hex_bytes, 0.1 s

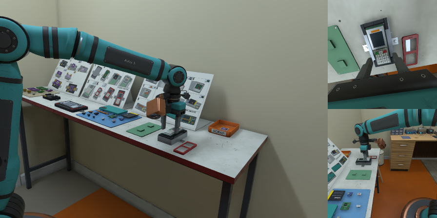R 45 336 891, 0 100 0, 80 0 -59, 57. Base. Camera 392, 2 27 96, 100 -6 0

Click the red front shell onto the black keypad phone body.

7D88BA7E18008008006F6800800800
